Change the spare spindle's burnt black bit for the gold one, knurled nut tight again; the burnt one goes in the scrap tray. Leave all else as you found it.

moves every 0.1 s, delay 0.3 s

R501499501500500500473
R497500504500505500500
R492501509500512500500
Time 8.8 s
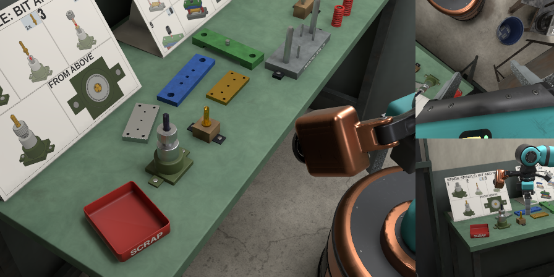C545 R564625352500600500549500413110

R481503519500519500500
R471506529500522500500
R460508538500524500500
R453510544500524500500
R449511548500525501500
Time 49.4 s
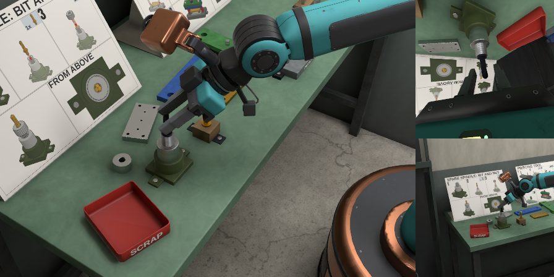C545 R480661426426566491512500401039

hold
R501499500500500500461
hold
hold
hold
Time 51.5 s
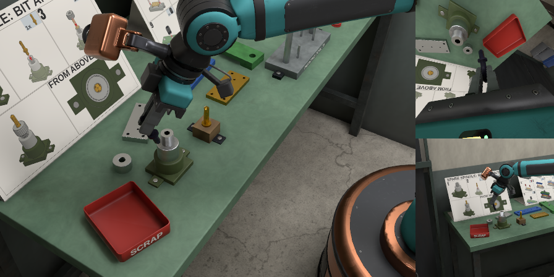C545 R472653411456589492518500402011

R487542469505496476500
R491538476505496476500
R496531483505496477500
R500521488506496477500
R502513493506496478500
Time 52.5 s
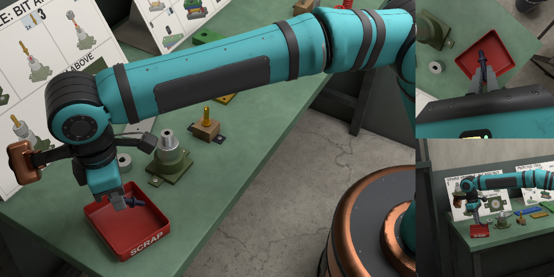C545 R463677390516599505529500404011

hold
hold
hold
R501506500
R501514500
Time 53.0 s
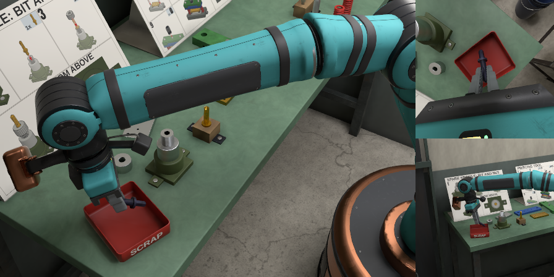C545 R463677390520598506529500404011

R501522500
R501526500
R501522500
R502516500
R502509500
hold
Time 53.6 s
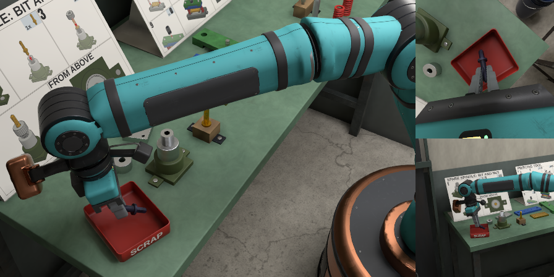C545 R463683390520598506529500404011

hold
hold
hold
R501499499500500501527
hold
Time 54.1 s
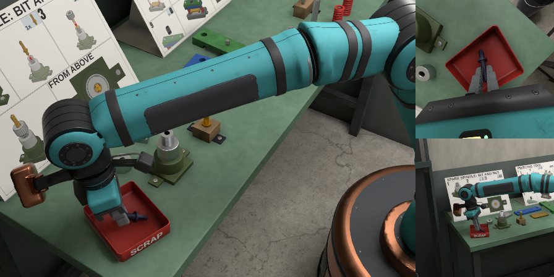C545 R463688390520598506529500404011

hold
hold
R501497500
R500491500498501505500
R499481499497502510500
R499465500496503515500
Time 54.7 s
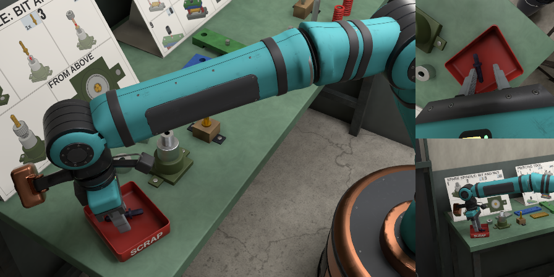C545 R463688390519598506529500404038

R500451502496504517500
R504444509496504518500
R510445519496504518500
R519455532496504518500
R528466543496504518500
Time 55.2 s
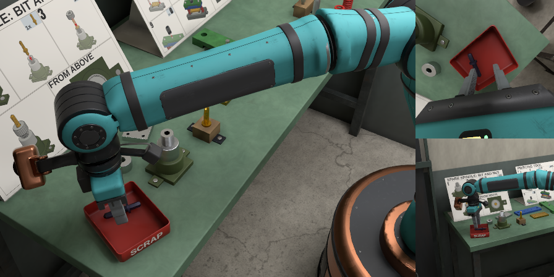C545 R462680390507600502526500403038

R534479552496505518500
R538488558496505518500
R539494560497504518500
R540497562498504518500
R541497562498504518500
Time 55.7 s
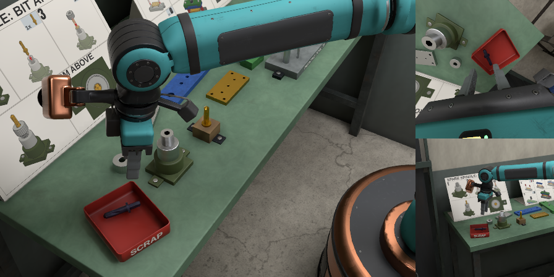C545 R469664403483598496520500402038

R541497562498504518500
R541497562498505518500
R540499561498505518500
R536505555499505518500
R531513547499504518500
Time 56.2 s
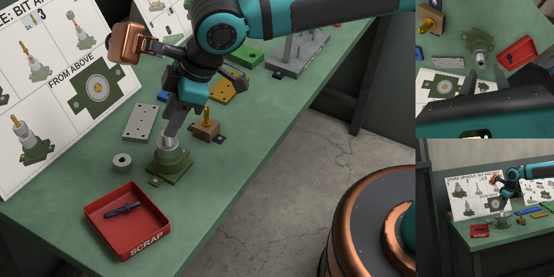C545 R484662427459591493515499401038

R523526535500504518500
R515536524500505517500
R508540514500504515500
R503537507500503512500
R501528503500502508500
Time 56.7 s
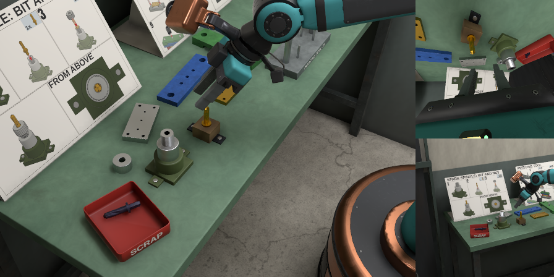C545 R497666448438578494509499400038

R501519501
hold
hold
R501501500
hold
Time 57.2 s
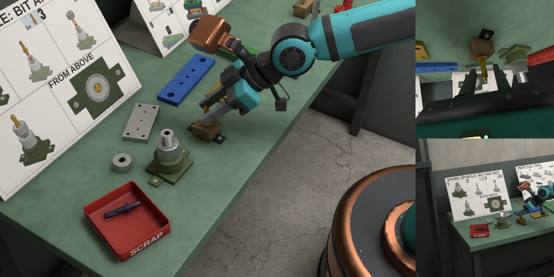C545 R498679451426567496505500400038

hold
hold
R501499500500500500462
hold
hold
hold
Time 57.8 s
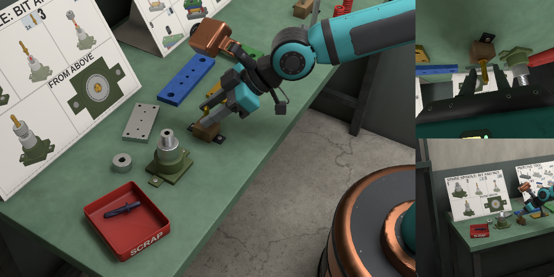C545 R498680451426567496505500400038

R501498500
R501493500
R501488500
R501480500
R501474500
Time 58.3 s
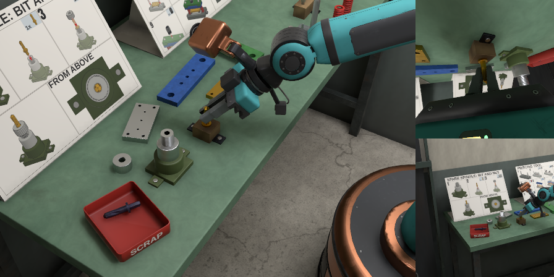C545 R498680451426567496505500400011

R500465499
R499457497
R495451491
R489447484
R480453473
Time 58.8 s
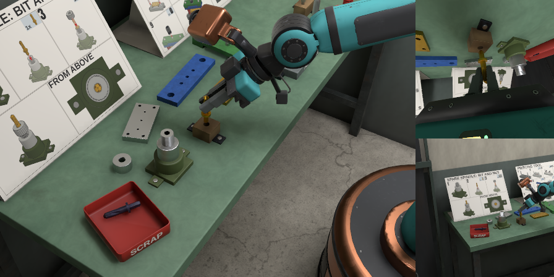C545 R498672451426567496505500400011

R472463463
R467477456
R466488454
R469496458
R475500465
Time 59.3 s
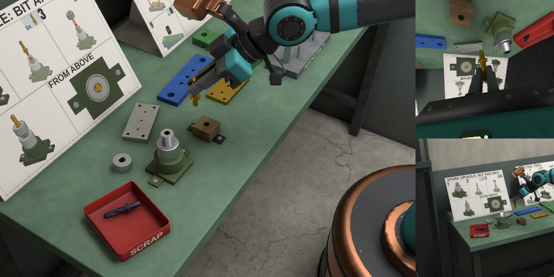C545 R491654442426568497505500400011

R483502475
R490502484
R495501491
hold
hold
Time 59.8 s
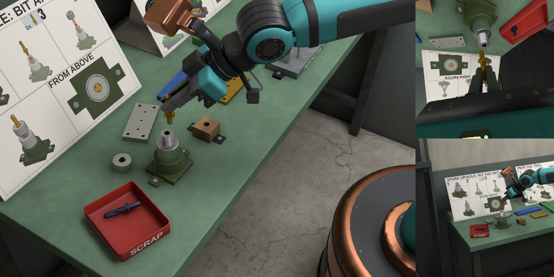C545 R481654428426568497505500400011

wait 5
R501498501
hold
hold
R501499500
hold
hold
R501503500
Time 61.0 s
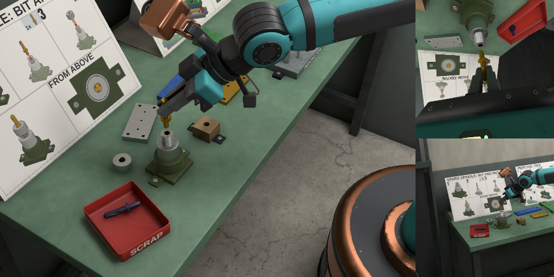C545 R479654427426567496505500400011

R501507500
R501510500
R501510500
R501510500
R502509500
R502506500
R501504501
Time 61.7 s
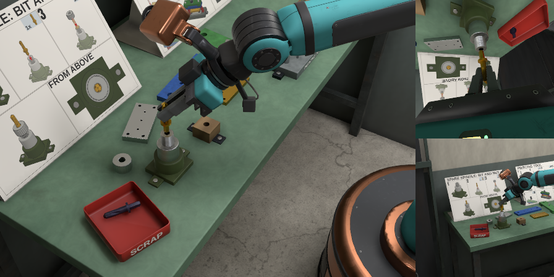C545 R479657426426567496505500400011

hold
hold
hold
R501503501
R501507501
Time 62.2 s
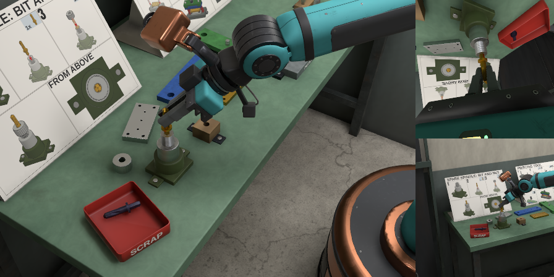C545 R480660426426567496505500400011

R501510501
R501509501
hold
hold
hold
R501501501500500500531
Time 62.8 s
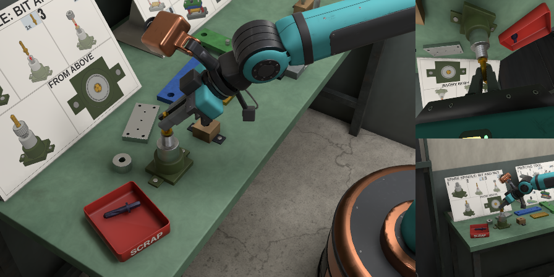C545 R480663426426567496505500400011

hold
hold
R501499500
R501498500
R504491500501500499500
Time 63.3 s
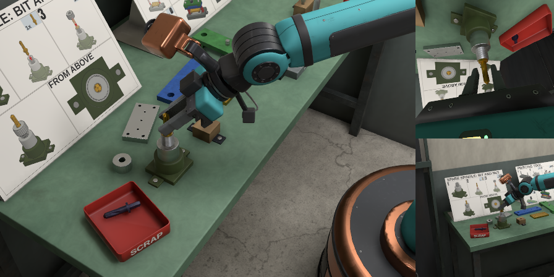C545 R480664427426567496505500400038

R506484500502499497520
R505477500505495492500
R500476500508491487500
R488481500510488483500
R476488499510487481500
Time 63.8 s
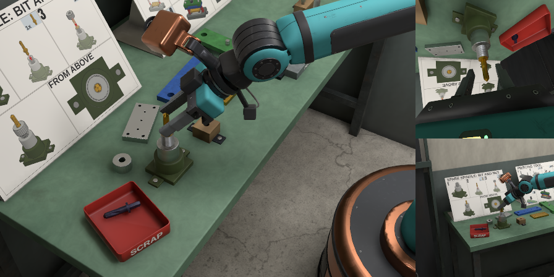C545 R480661427427569497506501400058

R468497499510486481500
R464503499509485481500
R464510500509484481500
R465515500508484480500
R469522500507484480500
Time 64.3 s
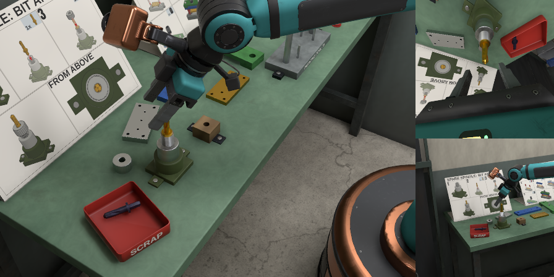C545 R473656426446584497523511403062

R474528500507484480500
R481534500506484481500
R487537499505483481500
R493538499504483481500
R498535500504484481500
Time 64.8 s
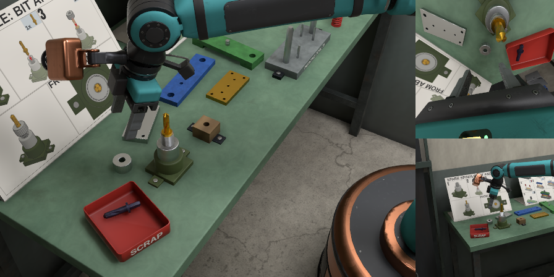C545 R460664426471596497547512413062

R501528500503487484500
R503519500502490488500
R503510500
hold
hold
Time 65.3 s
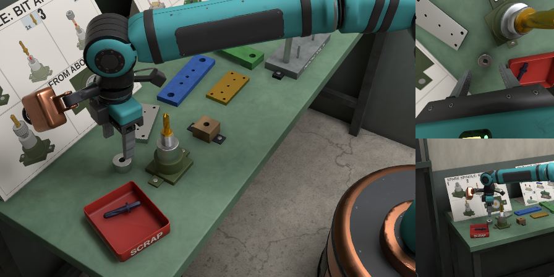C545 R457678426495600500566503425062

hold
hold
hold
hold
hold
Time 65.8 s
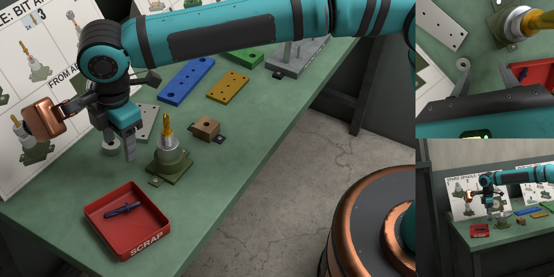C545 R458680426500600500569500428062

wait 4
R497499506500494500500
R493499513500488500500
R487501523500484500500
R484504530500482500500
R485512529500482500500
R488521524500482500500
R493526514500486500500
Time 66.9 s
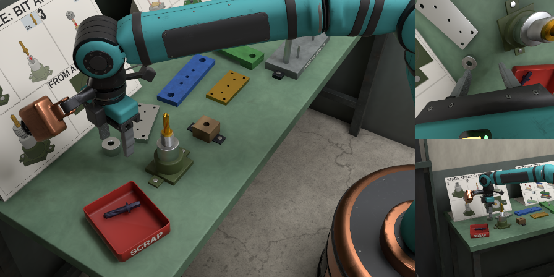C545 R455681431500600500577500436062

R497526507500491500500
R500521502
R501514500
R502508500
hold
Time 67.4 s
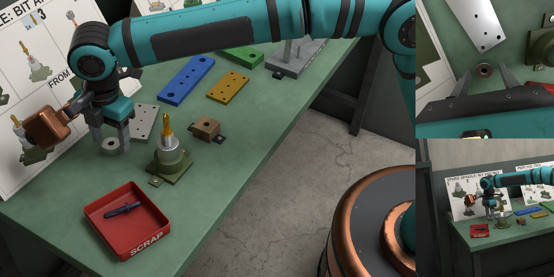C545 R451690438500600500588500453062

hold
R501499500500500500460
R501499499500500500460
R501498499500500500460
R501498499500500501490
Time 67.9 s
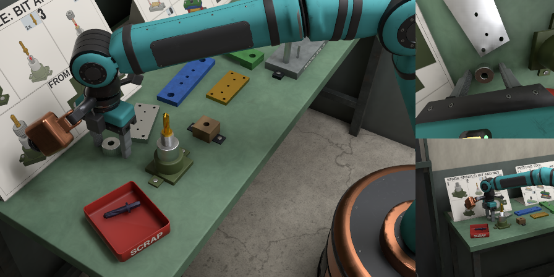C545 R451693438500600500589500454061

R501498500500500501490
R501498500500500500490
hold
hold
hold
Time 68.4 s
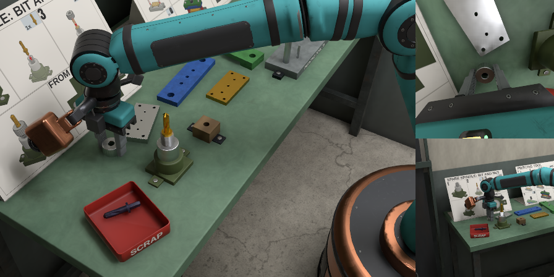C545 R451693438500600500589500454037

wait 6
R501490499
R501481499500498501500
R502466499500493501500
R502453500500488500500
R502441500500483500500
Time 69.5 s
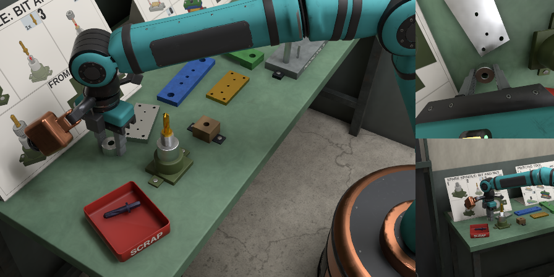C545 R451692438500600500589500454037

R502434500500479500500
R504430498500477500500
R509430497500476500500
R518438493500476500500
R528448489500477500500
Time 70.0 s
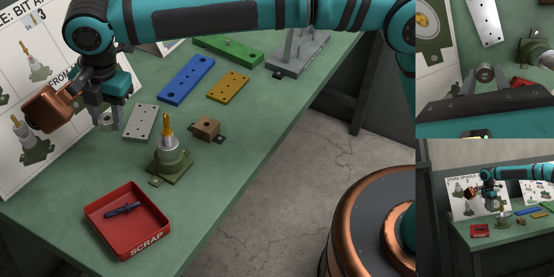C545 R451672438500600500596500472037

R542461484500477500500
R553473480500477500500
R558485478500476500500
R557493478500476500500
R548501481500476500500
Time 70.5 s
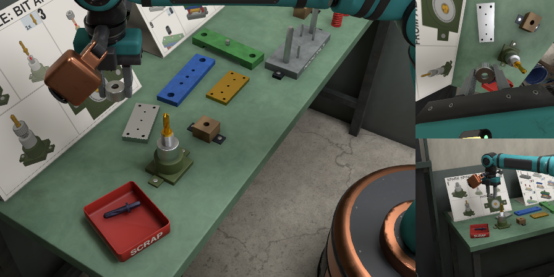C545 R460651435499600500600501504037

R537506485500477499500
R525509490500481499500
R515508495500486499500
R507505498500492500500
hold
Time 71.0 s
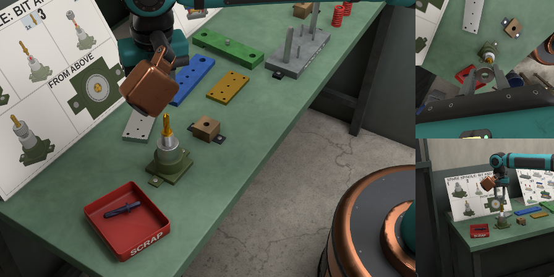C545 R479650427499600500593501536037

hold
R502498499500499500500
hold
hold
R502502500
R501507500
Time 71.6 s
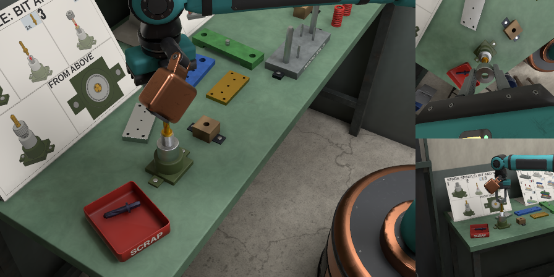C545 R481653427500600500589500545037

R501514500
R501519500
R502523500
R502525500
R502524500
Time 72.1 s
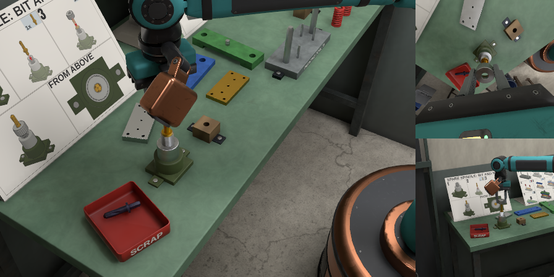C545 R482656427500600500589500546037

R501520499
R501516499
R501511499
R501508500
R502506500
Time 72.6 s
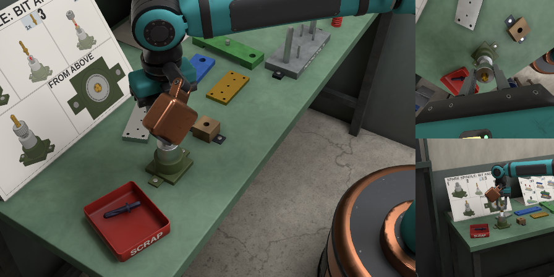C545 R482665427500600500589500545037

R501504500
R501503500500504500500
R502501500500522500500
R502501500500544500500
R502501500500561500500
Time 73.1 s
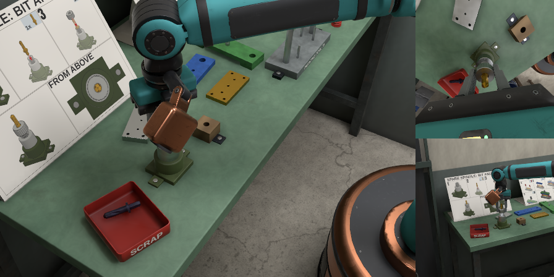C545 R482669427500600500589500545037

R502501500500570500500
R503501500500573500500
R503501500500574500500
R503501499500574500500
R502501499500574500500
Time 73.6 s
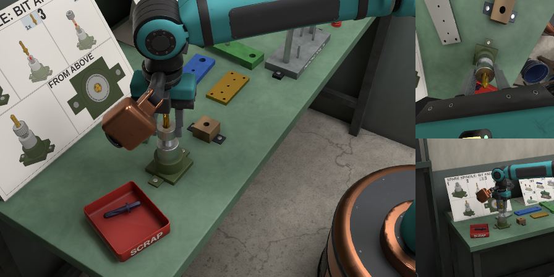C545 R482669427500600500598500482037

R502501499500574500500
R502501499500574500500
R502501499500574500500
R502501498500574500500
R502500498500574500500
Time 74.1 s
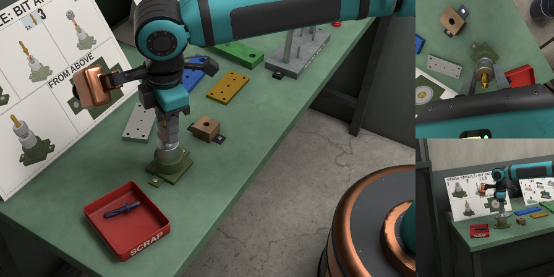C545 R482669426500600500537500407037

R501500498500574500500
R501500498500574500500
R501500498500574500500
R501500499499574500500
R501500499499574500500
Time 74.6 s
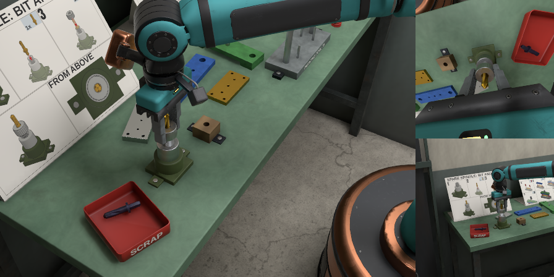C545 R482669426500600500441500419037

R500500499499574500500
R500500499499574500500
R500500499499574500500
R500500500500574500500
R500500500500574500500
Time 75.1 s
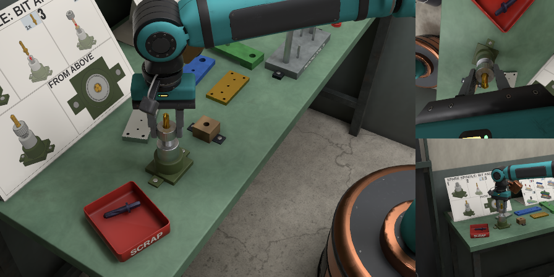C545 R482669426500600500400500507037

R501500500500570500500
R501500500500552500500
hold
R501500499
hold
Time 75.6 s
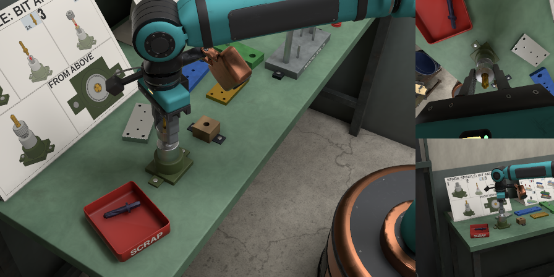C545 R481669426500600500451500587037

hold
hold
R501500499500477500515
R502499499500454500500
R502499499500435500500
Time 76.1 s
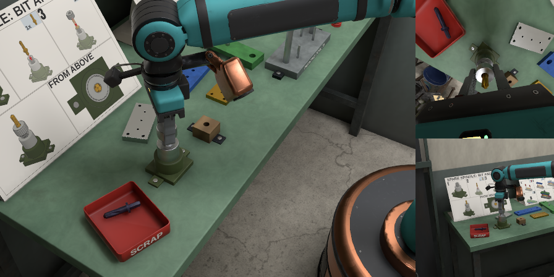C545 R481669426500600500467500594037

R502497500500428501500
R502497500500425501500
R502497500500424501500
R502498500500424500500
R502498500501424500500
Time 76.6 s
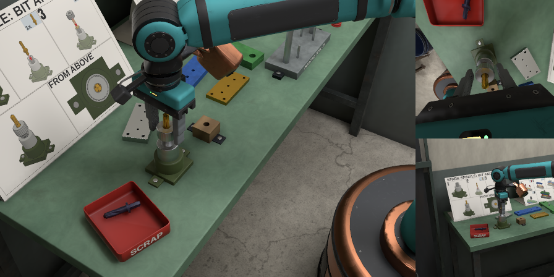C545 R482669426500600500415500553052

R501498500501424501500
R501498500500424501500
R502498500500424501500
R502499500500424501500
R502499499500424501500
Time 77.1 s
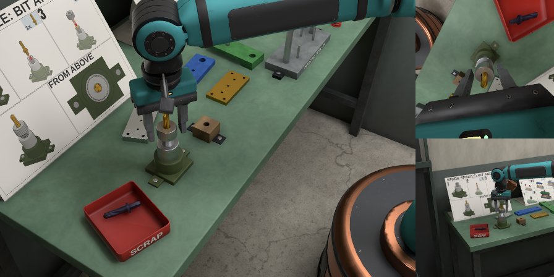C545 R482669426500600500412500453052

R501499499500424500500
R501498499500424500500
R501498500500424500500
R501498500500424500500
R501498500499424500500
